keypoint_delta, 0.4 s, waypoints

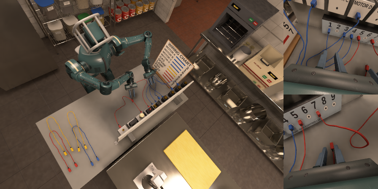R 139 1210 518, 25 68 -69, -94 0 -34, 24. L 322 1139 641, 46 68 -57, -78 0 -63, 24. Base. Camera 1267, 17 90 40, 98 -19 0

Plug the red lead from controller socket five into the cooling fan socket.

R507536475499502502499502502 L500500500 B500500500
